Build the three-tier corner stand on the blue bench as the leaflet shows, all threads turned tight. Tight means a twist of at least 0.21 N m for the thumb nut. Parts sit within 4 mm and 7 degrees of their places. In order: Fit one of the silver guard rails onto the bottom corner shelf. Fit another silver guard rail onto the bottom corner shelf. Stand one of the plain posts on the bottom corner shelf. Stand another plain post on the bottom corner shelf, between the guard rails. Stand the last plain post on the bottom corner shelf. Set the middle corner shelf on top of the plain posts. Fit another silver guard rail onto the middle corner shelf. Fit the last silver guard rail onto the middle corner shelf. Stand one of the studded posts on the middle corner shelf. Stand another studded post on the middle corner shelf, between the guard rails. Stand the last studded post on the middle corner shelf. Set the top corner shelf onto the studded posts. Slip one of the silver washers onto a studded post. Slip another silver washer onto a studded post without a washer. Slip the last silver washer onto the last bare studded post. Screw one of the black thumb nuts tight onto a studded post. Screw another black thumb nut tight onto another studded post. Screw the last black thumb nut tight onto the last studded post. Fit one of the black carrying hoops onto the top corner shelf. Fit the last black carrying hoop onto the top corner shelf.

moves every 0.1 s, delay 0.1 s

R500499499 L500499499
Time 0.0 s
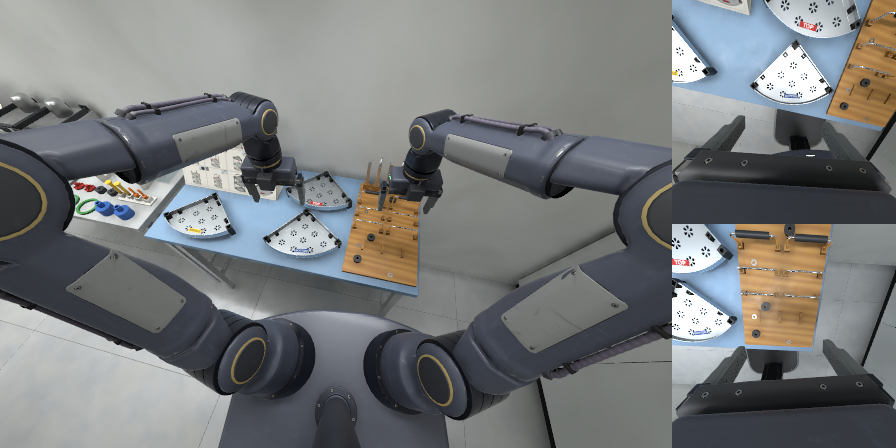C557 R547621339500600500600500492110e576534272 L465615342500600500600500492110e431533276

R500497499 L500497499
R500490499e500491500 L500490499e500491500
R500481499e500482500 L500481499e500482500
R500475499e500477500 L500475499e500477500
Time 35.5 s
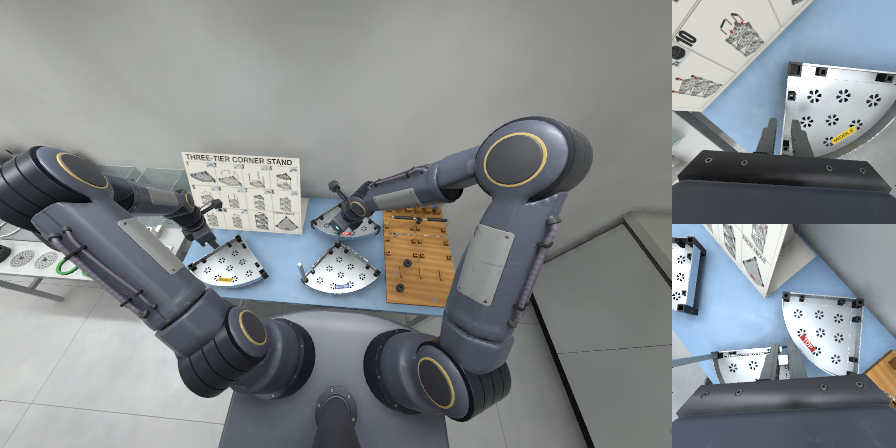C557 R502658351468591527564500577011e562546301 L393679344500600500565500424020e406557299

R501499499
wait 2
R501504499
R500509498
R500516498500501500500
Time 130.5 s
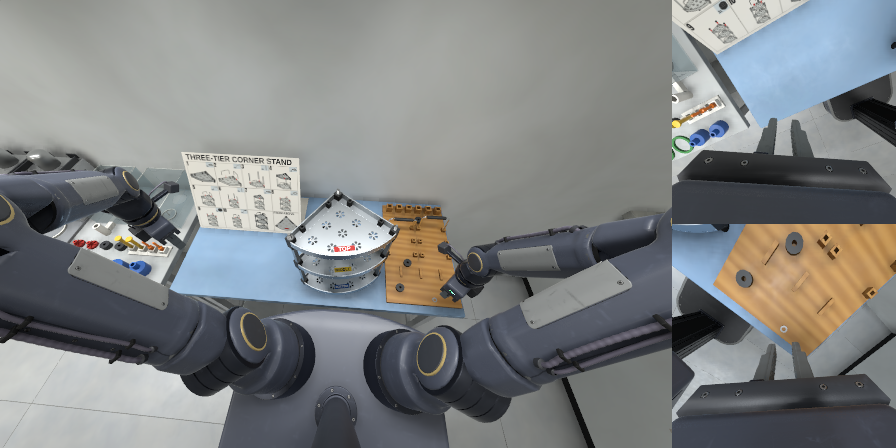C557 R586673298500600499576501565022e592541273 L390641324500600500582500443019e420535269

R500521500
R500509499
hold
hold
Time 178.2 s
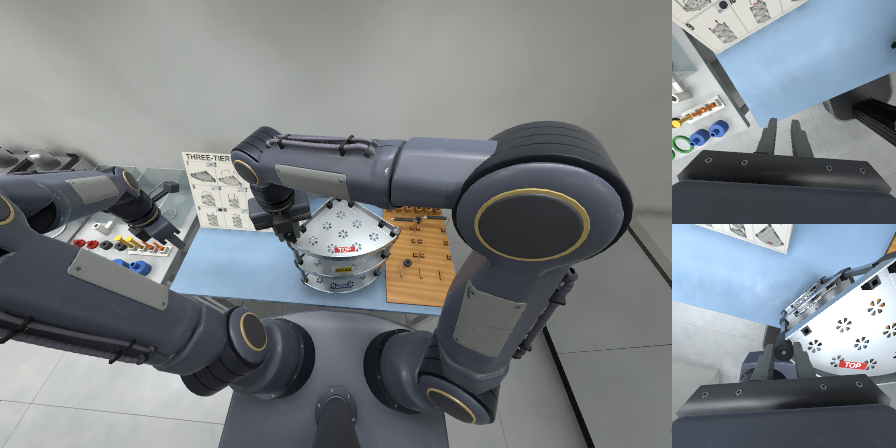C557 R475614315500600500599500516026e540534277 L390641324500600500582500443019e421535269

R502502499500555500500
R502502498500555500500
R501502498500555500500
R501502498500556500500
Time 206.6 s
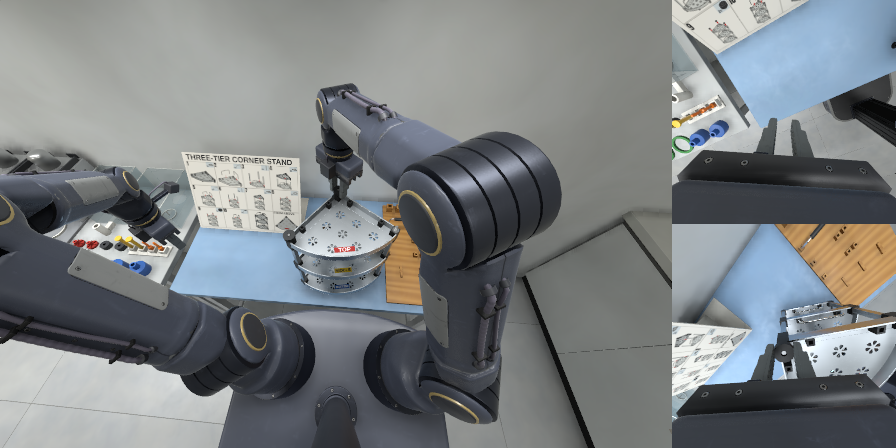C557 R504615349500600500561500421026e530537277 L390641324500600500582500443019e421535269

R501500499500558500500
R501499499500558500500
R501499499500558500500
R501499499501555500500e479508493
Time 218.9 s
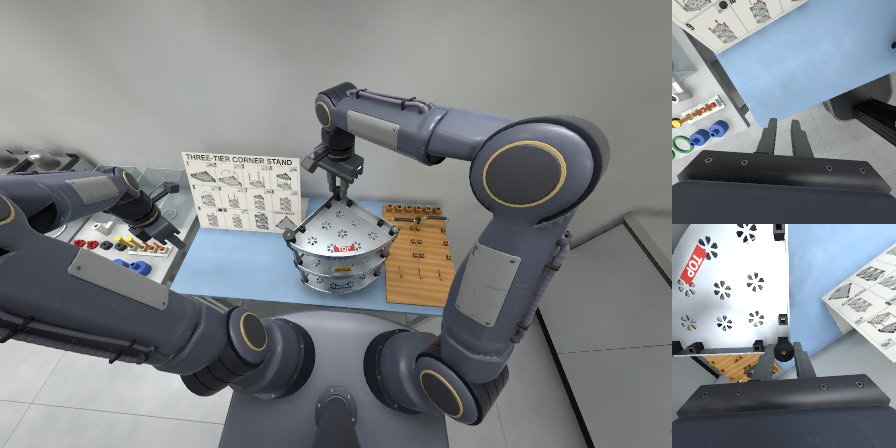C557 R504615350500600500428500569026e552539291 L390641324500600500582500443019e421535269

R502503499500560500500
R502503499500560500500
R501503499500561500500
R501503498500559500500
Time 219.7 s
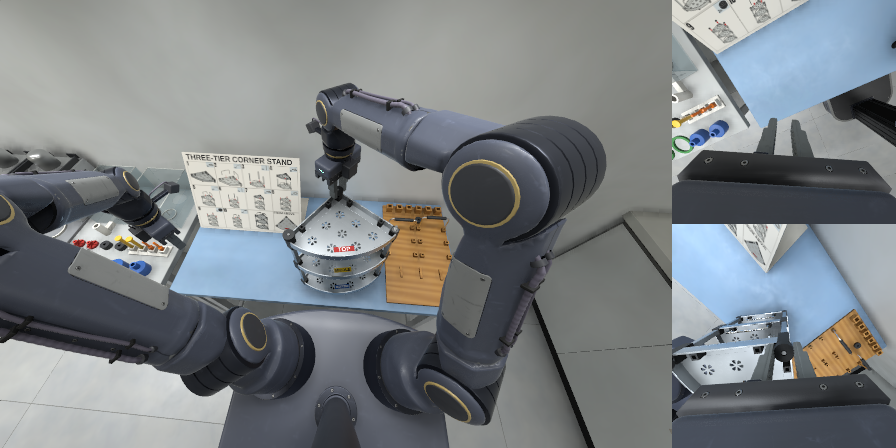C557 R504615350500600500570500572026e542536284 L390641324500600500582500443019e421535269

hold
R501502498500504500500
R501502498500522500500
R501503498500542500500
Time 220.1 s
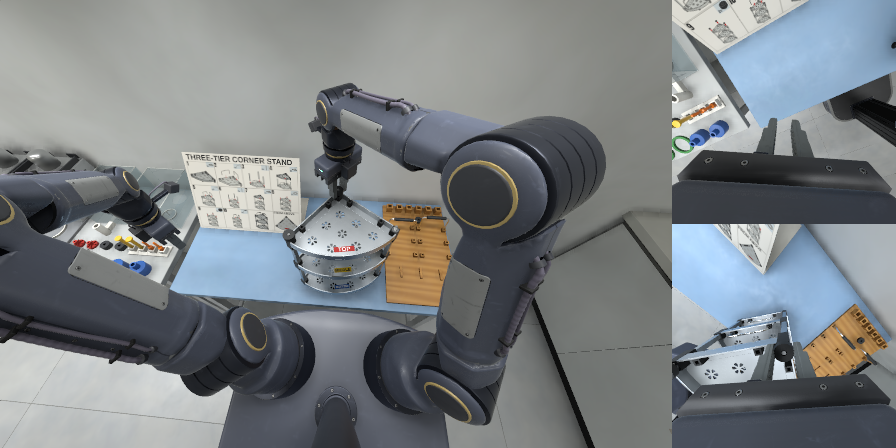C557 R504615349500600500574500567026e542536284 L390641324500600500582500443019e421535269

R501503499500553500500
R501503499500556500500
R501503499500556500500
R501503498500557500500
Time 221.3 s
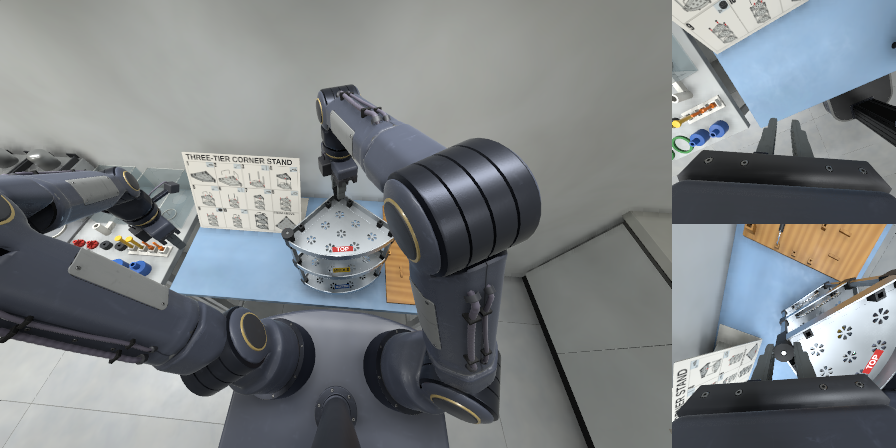C557 R504615350500600500537500407026e526537276 L390641324500600500582500443019e421535269

R501502498500502500511
hold
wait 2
R501501499
hold
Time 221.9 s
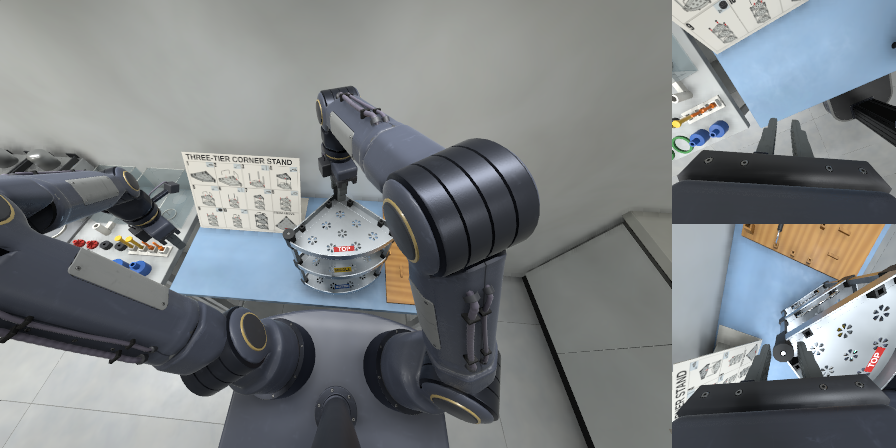C557 R504616349500600500536500407037e526537276 L390641324500600500582500443019e421535269

R501490499
R501474499
R506464501500499500500
R516466504500496500500
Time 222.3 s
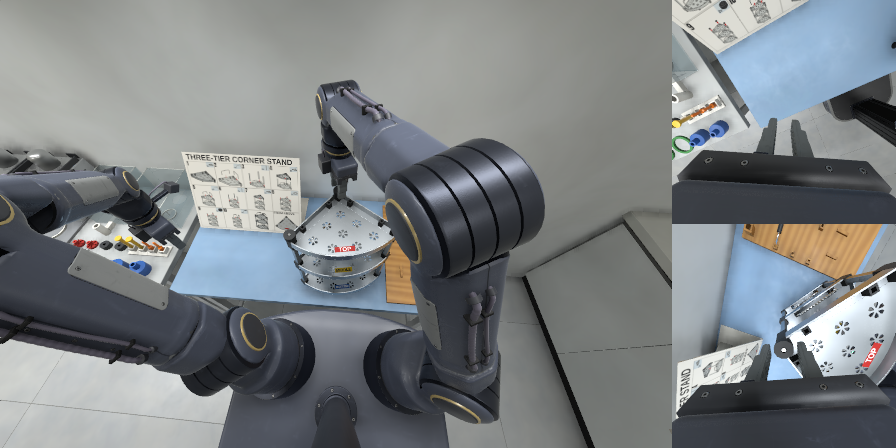C557 R504611349500600500536500407037e527537276 L390641324500600500582500443019e421535269

R528483508500491500500
R541503513500487500500
R548522515499485500500
R550531516500484500500
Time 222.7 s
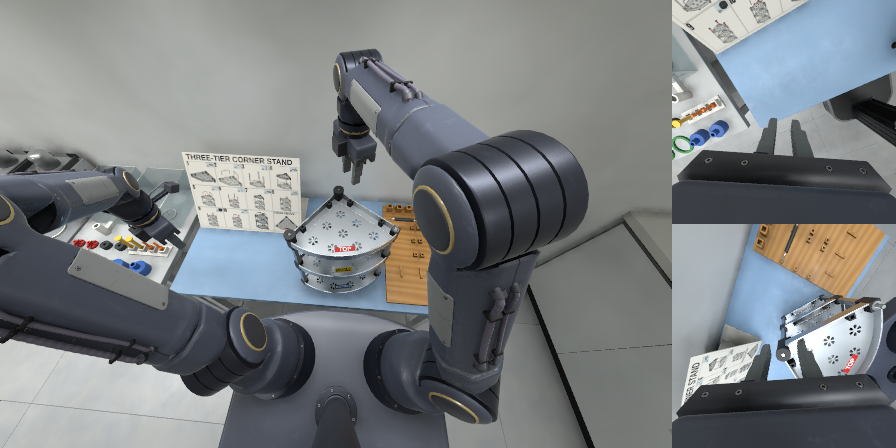C557 R514604353500600500546500411037e534535277 L391641324500600500582500443019e421535269

R550535516500484500500e515505518
R548535515500485500500
R549536515500485500500
R549536515501485500500
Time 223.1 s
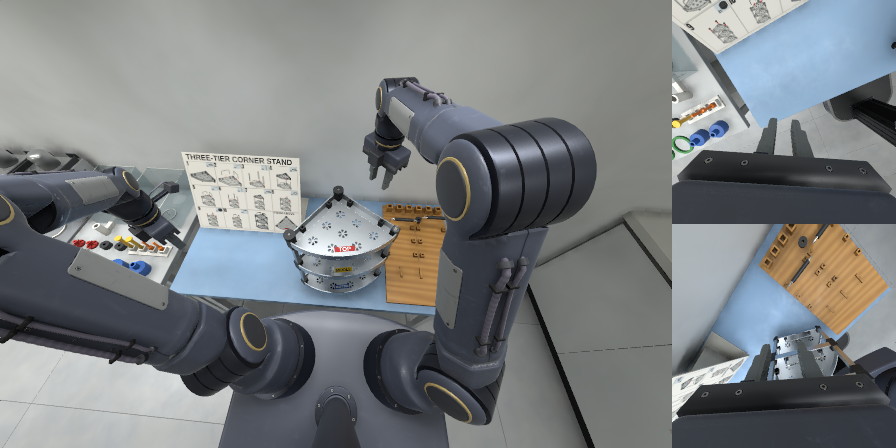C557 R535618360500600499565499424037e541537285 L390641324500600500582500443019e421535269

R550537516501484500500
R548535516500484500500
R549536516500485500500
R550536515501485500500
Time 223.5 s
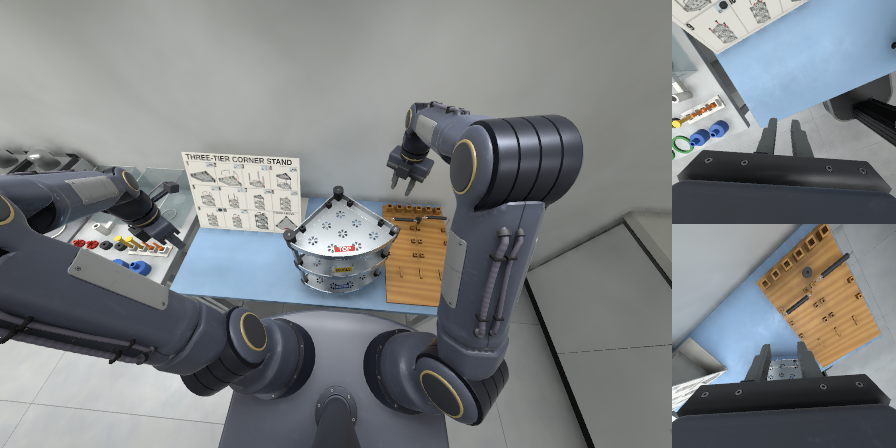C557 R555633367500600499581500441037e549542296 L390641324500600500582500443019e421535269

R547536515501485500500
R544538514501486500500
R540544513500487500500
R535549511500489500500
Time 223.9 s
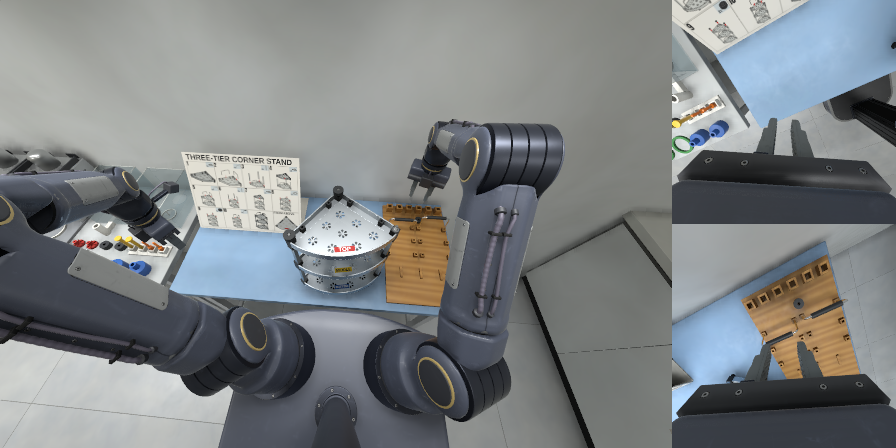C557 R575649374500600500592500460037e560552307 L390641324500600500582500443019e421535269

R526553508501492500500
R517555505501495500500
R509550502501497500500
R503539500
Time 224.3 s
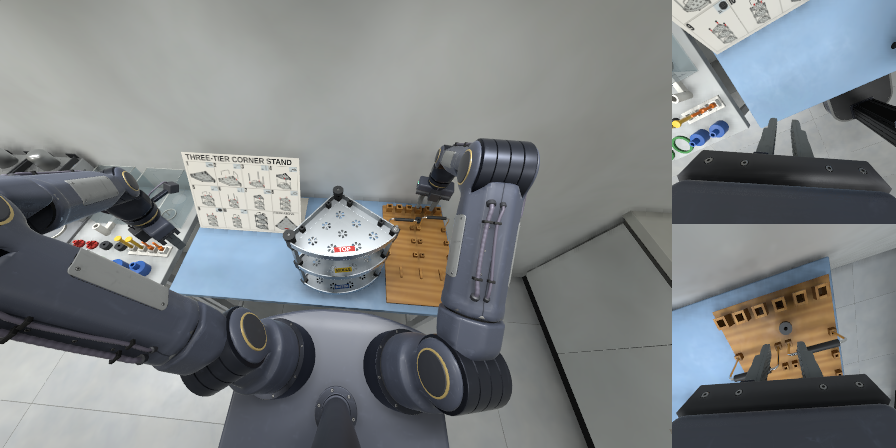C557 R586671377500600499596500472037e568566317 L390641324500600500582500443019e420535268

R501523499
R500510499
hold
hold
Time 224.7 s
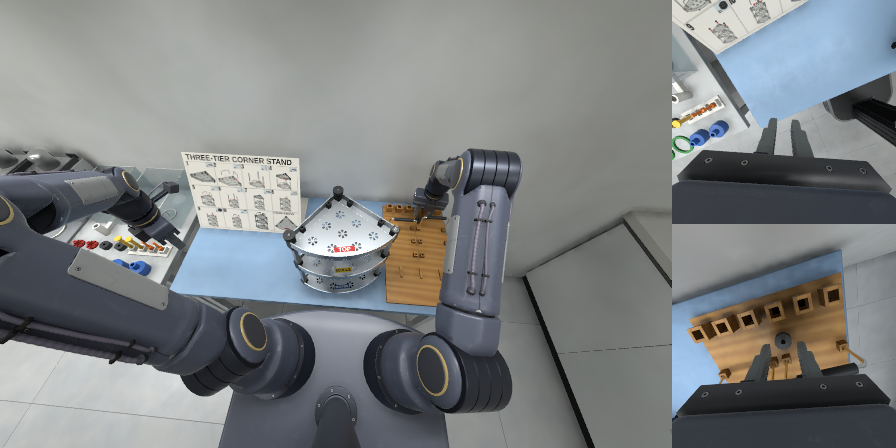C557 R587683378500600500596500473037e569573321 L390641324500600500582500443019e420535268

hold
hold
hold
R499499500
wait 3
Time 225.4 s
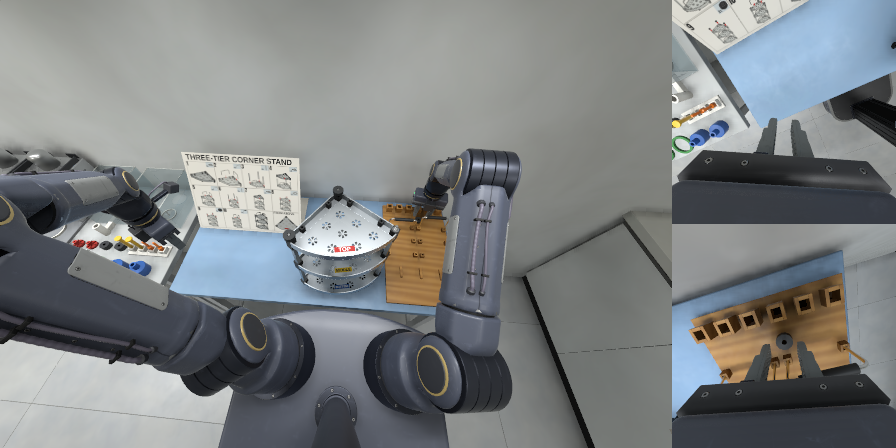C557 R587683378500600500596500473037e569573321 L390641324500600500582500443019e421535268

R501513498500497500500e497509505
R501524498500495500500e499517509
R500523499e502516507
R500513500500498500463e502510504
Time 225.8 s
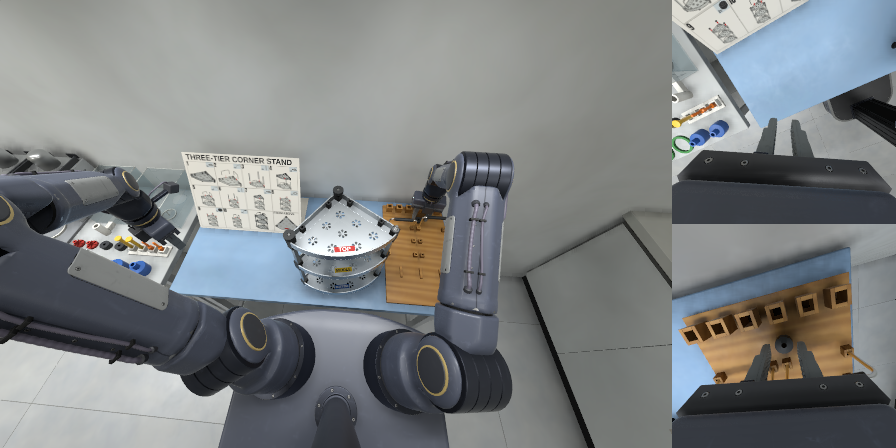C557 R587688378500600500597500476037e568576323 L390641324500600500582500443019e421535269

R500505499
hold
hold
hold
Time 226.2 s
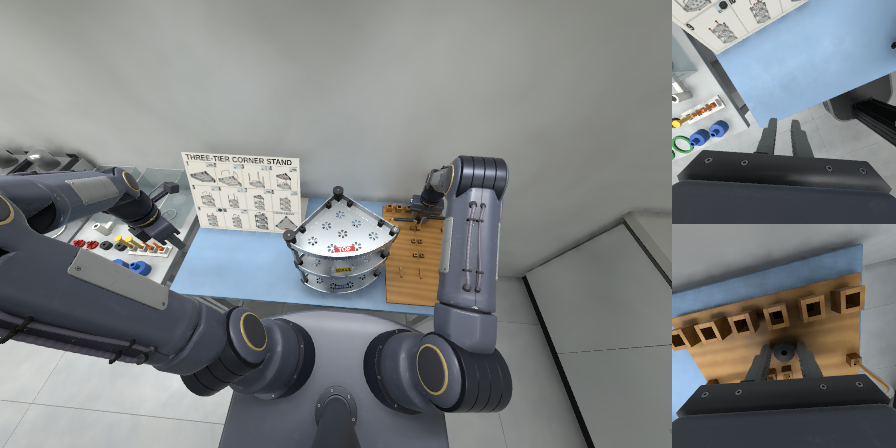C557 R587692378500600500598500478037e569579324 L390641324500600500582500443019e420535269

hold
R501496499
R501481499
R500463499
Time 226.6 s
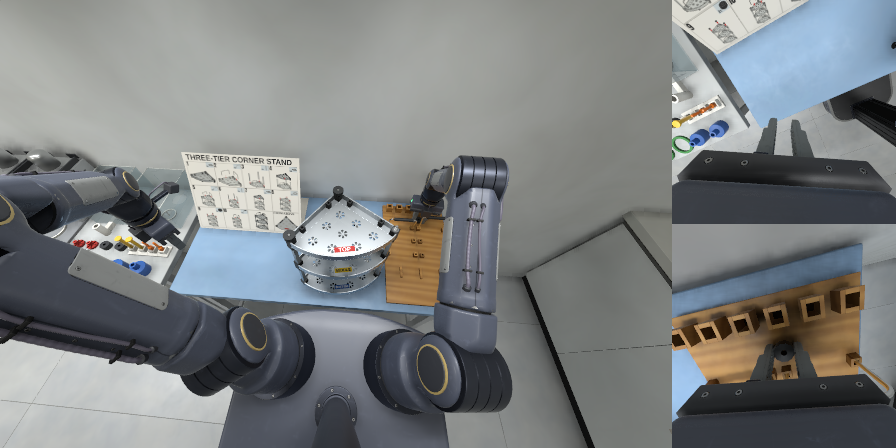C557 R587692378500600500598500478028e569579324 L390641324500600500582500443019e420535268

R498448498500497500500
R495441494500491500500
R491442488500481500500
R487447483500471500500
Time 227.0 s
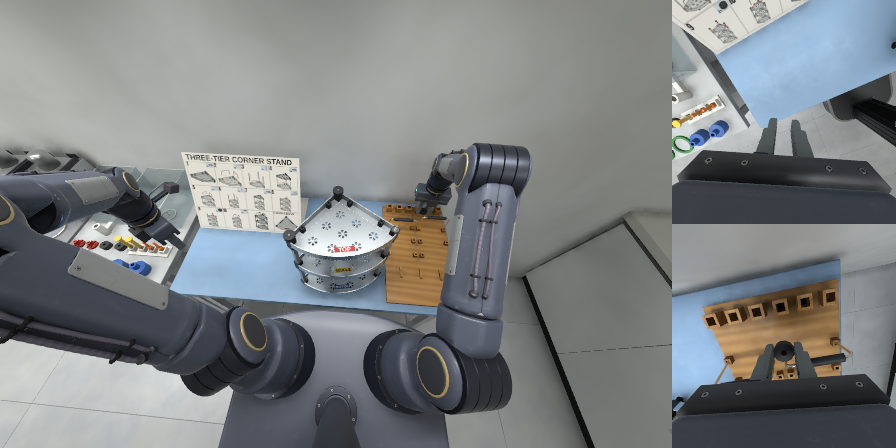C557 R586672377500600500599500483028e568566317 L390641324500600500582500443019e420535268

R484458480499465500500
R483466478499463500500
R483472478499463500500
R482472478500462500500
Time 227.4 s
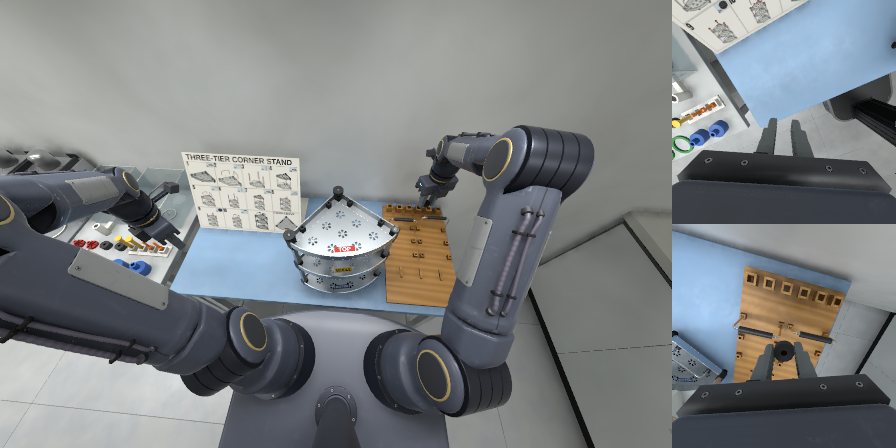C557 R580654369500600500595500531028e569551305 L390641324500600500582500443019e420535269

R482473478500462500500
R483473478500462500500
R483473478500463500500
R483473478500463500500
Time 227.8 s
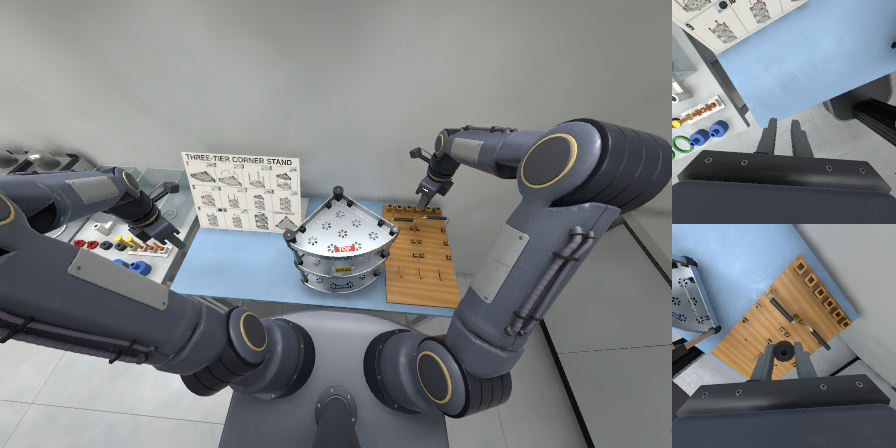C557 R572642360500600500564500577028e572543293 L390641324500600500582500443019e420535269

R483473478499463500500
R483472478499462500500
R483473478500462500500
R483474478500463500500
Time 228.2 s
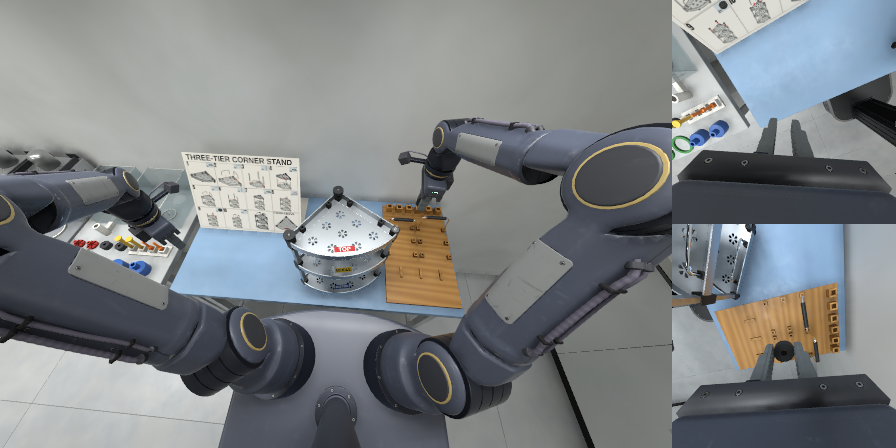C557 R565631351500600500514500599028e575537282 L390641324500600500582500443019e420535269

R483473479499463500500
R482473479499463500500
R483474478500463500500
R483473477500462500500
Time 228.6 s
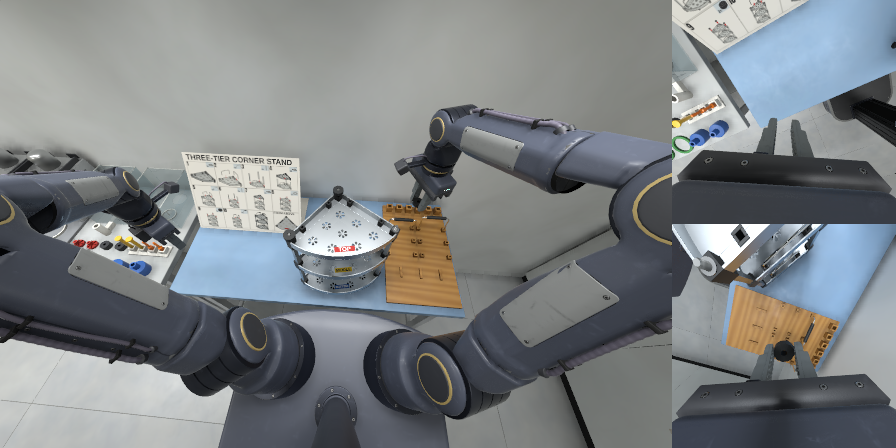C557 R557620343500600500461500592028e577534272 L390641324500600500582500443019e420535269

R483473478499462500500
R483474479499463500500
R482473478500462501500
R482474477500462501500
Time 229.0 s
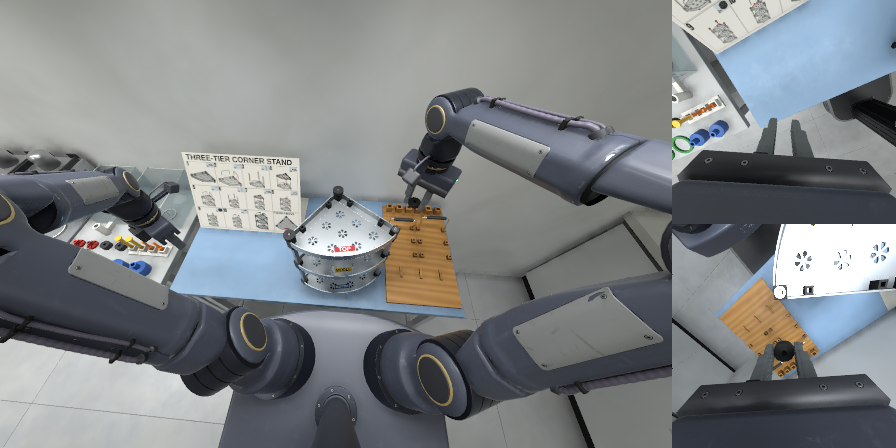C557 R550609334501600500418501558028e579533263 L390641324500600500582500443019e420535269

R483477478499463500500
R483480478499463500500
R485487480500466500500
R488496483500473500500
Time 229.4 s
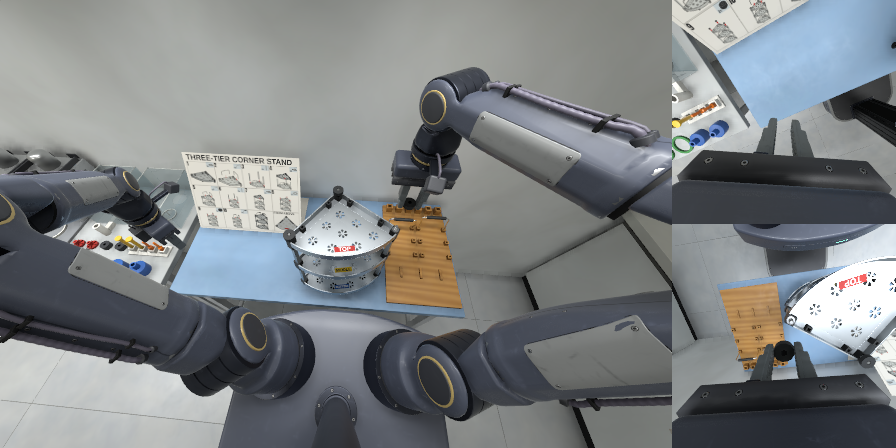C557 R542599325500600500400500506028e580532257 L390641324500600500582500443019e420535269

R492509489500482500500
R496517495500491500500
R500514498
hold
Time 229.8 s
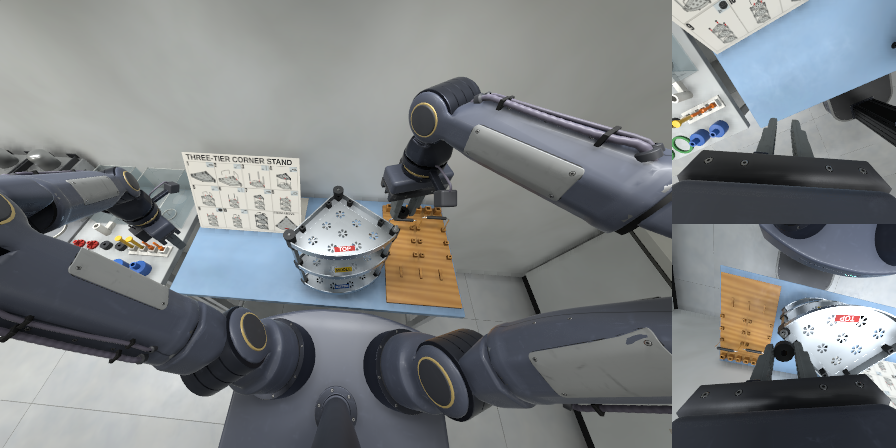C557 R538601321501600500403501477028e580532256 L390641324500600500582500443019e420535269

R501500499
hold
hold
R500509499
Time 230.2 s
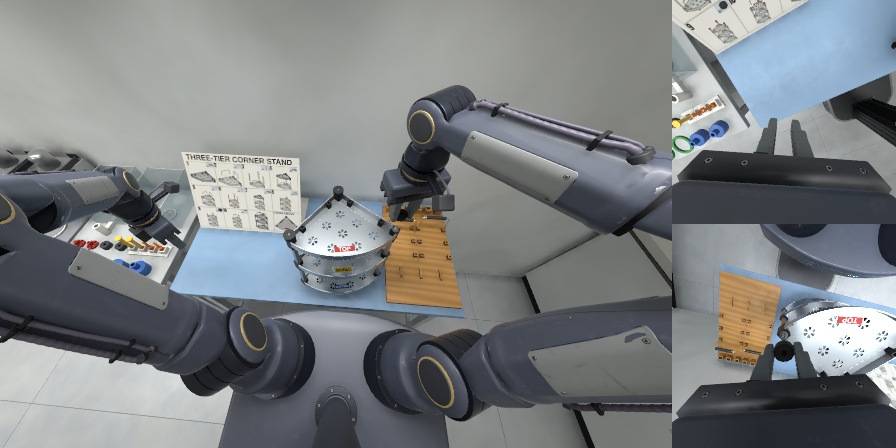C557 R538603321500600500403500477028e580532256 L390641324500600500582500443019e420535269

R500518499
R501519499
R501513499
R501507498
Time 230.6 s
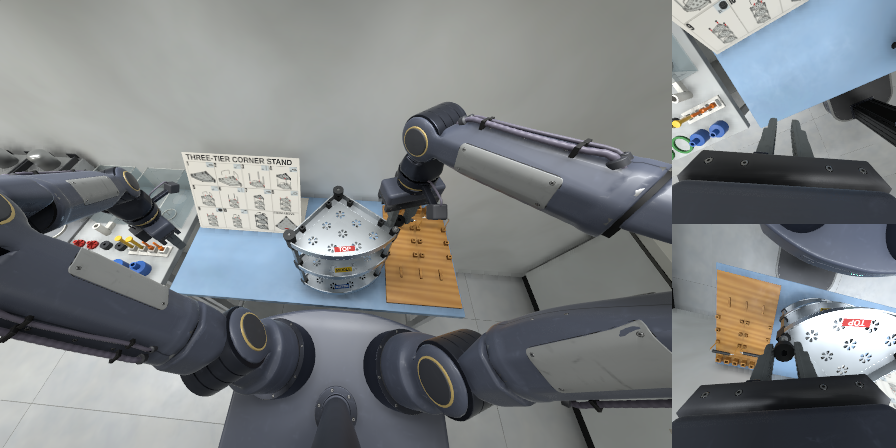C557 R538609321501600500403501477028e580532257 L390641324500600500582500443019e420535269

hold
hold
hold
R500503499
R500507499
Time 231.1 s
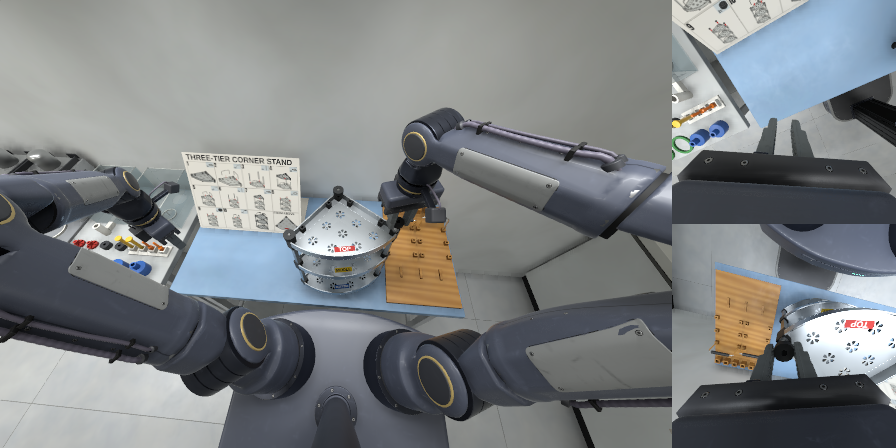C557 R538610321500600500403500477028e580532257 L390641324500600500582500443019e420535269

R501509499
R501509499
hold
hold
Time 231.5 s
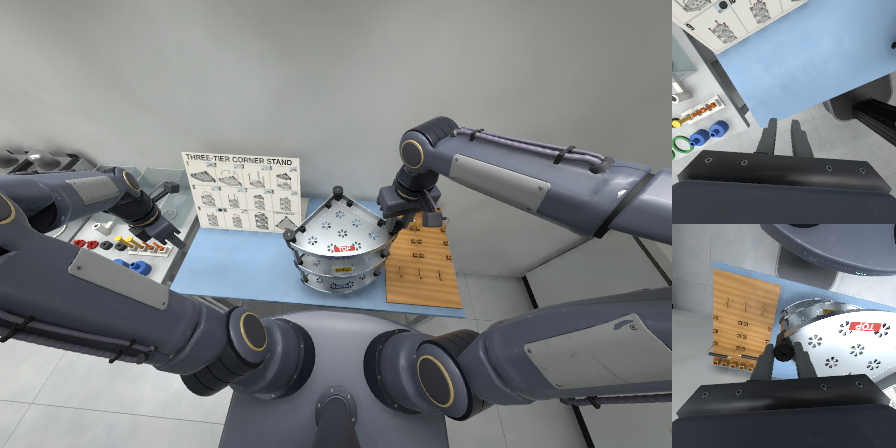C557 R538614321500600500403500477028e580532258 L390641324500600500582500443019e420535269

hold
R501501499500523501500
R501501499500546501500
R500501498500557500500
R500501498500558500500
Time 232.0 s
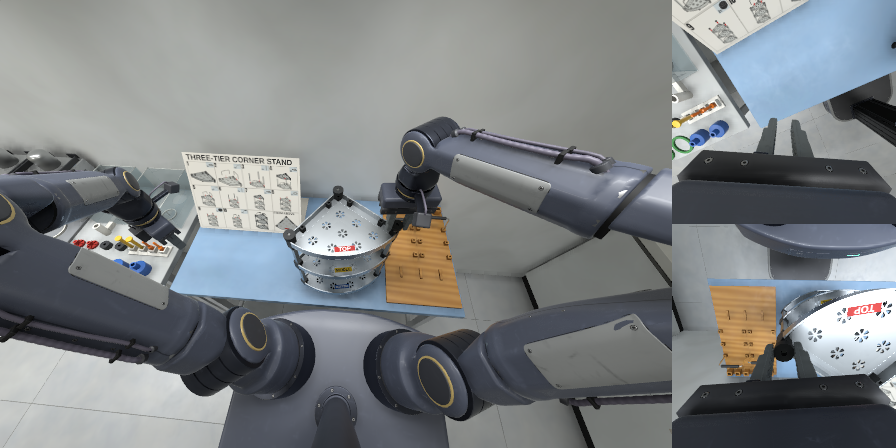C557 R538614321500600500400500508028e580532258 L390641324500600500582500443019e420535269

R500501499500557500500
R501501499500558500500
R500501499500558500500
R501501498500558501500
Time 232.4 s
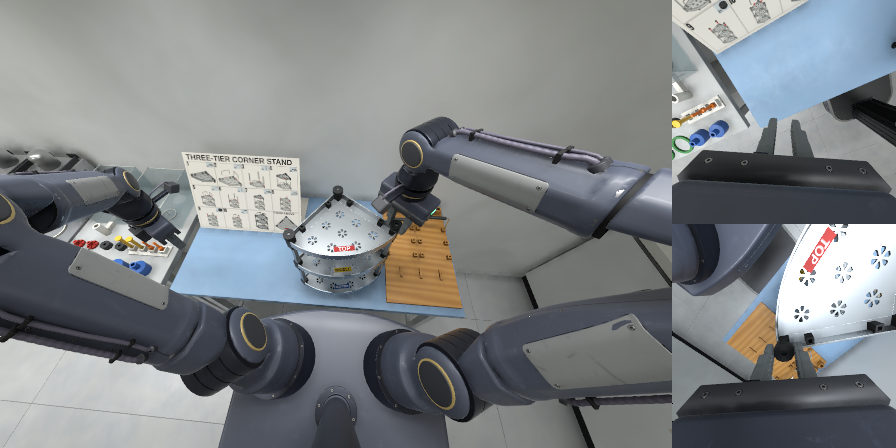C557 R538614321500600500439500579028e579532258 L390641324500600500582500443019e420535269

R501501499500558501500
R501501499500558500500
R500501499500559500500
R500501499500558500500
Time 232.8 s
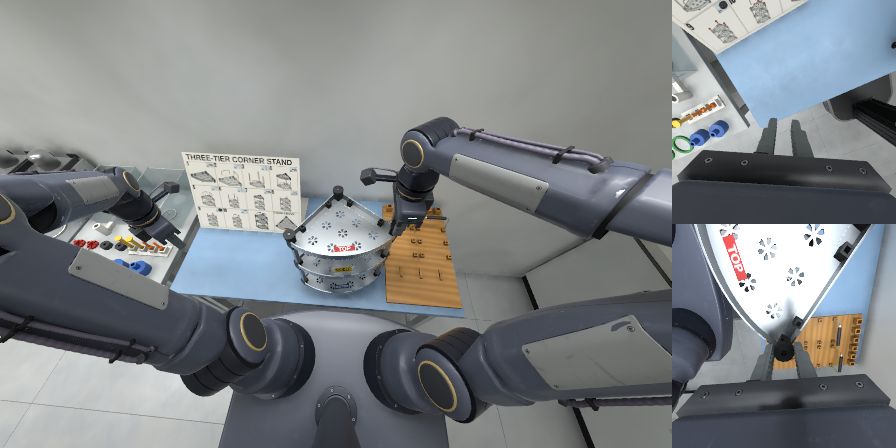C557 R538614321500600500518500598028e578532258 L390641324500600500582500443019e420535269

R500501499500558500500
R501501499500558500500e495499497
R501501499501558500500
R500501498501558500500
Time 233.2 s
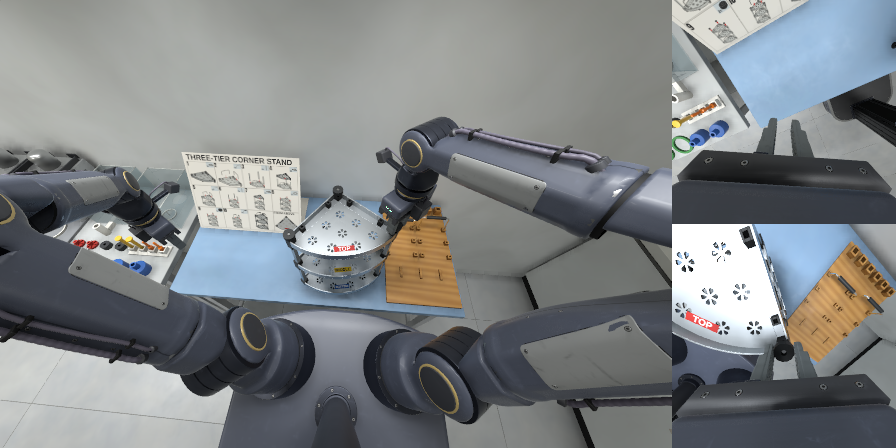C557 R538614321500600500585500553028e577531257 L390641324500600500582500443019e420535269

R500501499500557501500
R501501499500558501500
R501501499500558500500
R500501499500558500500
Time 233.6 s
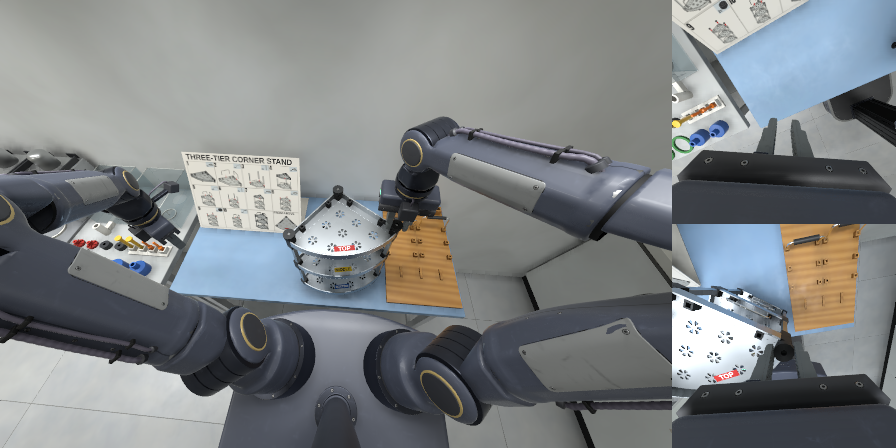C557 R538614321500600500596500473028e576531257 L390641324500600500582500443019e421535269

R500501499500558500500
R501501499500558500500
R501501499501558500500
R501501499501558500500
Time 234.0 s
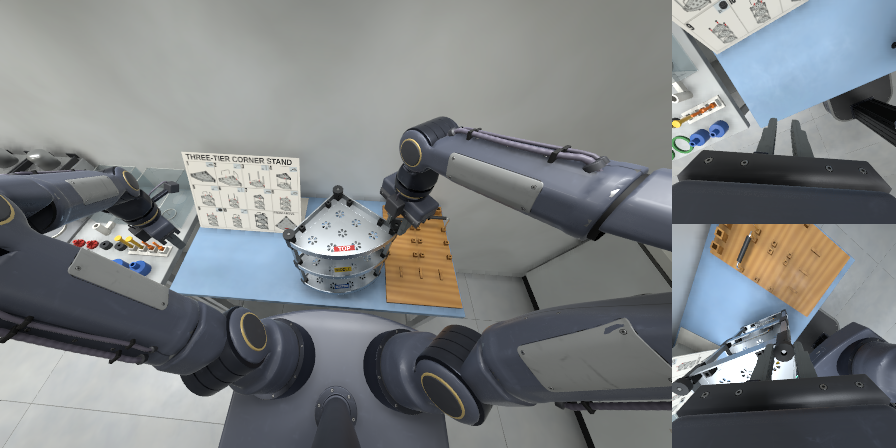C557 R538614321500600500545500411028e576531257 L390641324500600500582500443019e421535269

R501501499500558500500
R501501499500554500500
R500501498500534500500
R500501498
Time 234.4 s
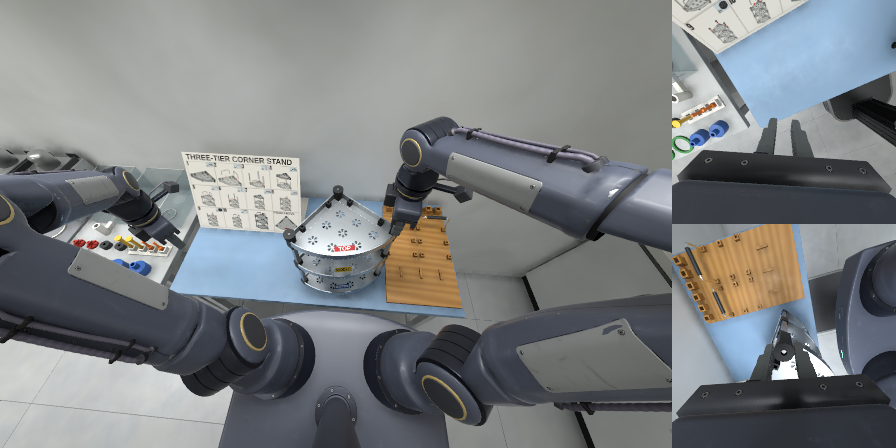C557 R538614321500600500467500406028e575530256 L390641324500600500582500443019e421535269

R501501499500503500500
R501501499
hold
R501501498500500500510
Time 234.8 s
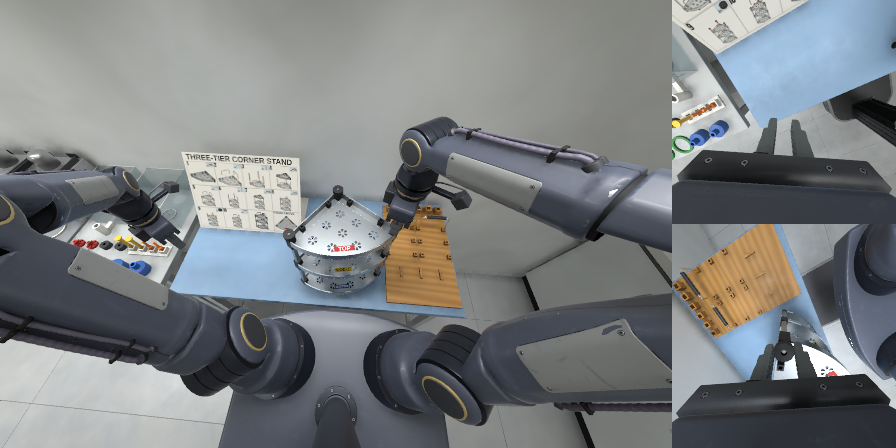C557 R538614321500600500455500411028e575530256 L390641324500600500582500443019e421535269

R501501499500500500507
hold
hold
R501500498500496500500
R501499498500476500500
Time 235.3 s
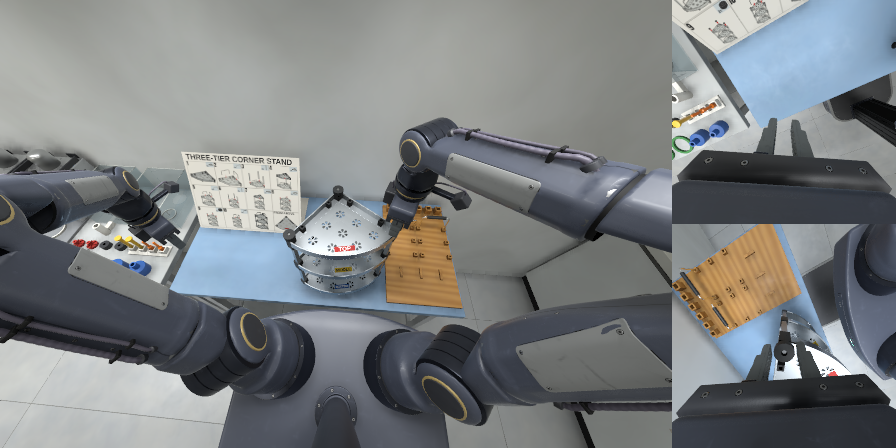C557 R538614321500600500455500411035e575530256 L390641324500600500582500443019e421535269

R500499498500453501500
R500499499500441501500
R501499499500440500500
R501498499501438500500
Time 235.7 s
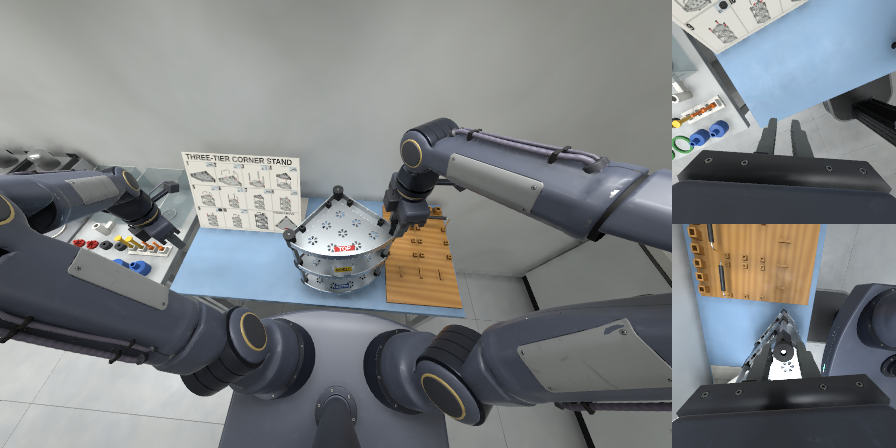C557 R538614321500600500520500402035e576531256 L390641324500600500582500443019e421535269

R501498499500439500500
R501499499500438500500
R500499499500439500500
R500499498500438500500
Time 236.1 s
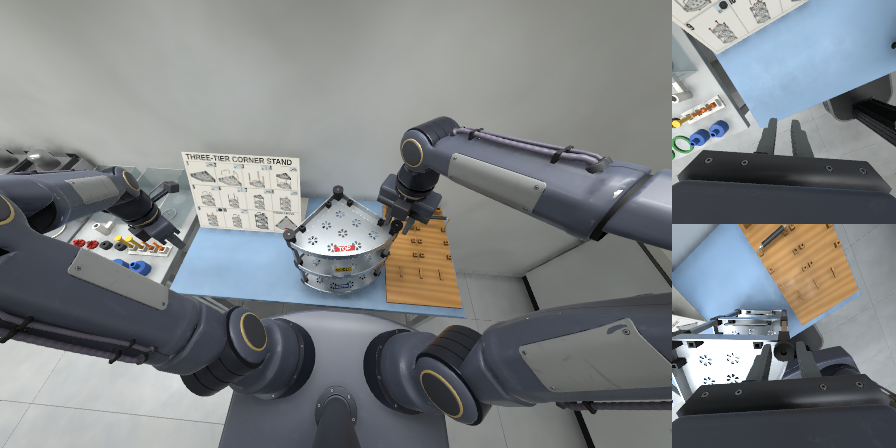C557 R538614321500600500589500454035e577531257 L390641324500600500582500443019e421535269

R501499498500439500500
R501500499500440500500
R501500499500440500500
R500500499500438500500
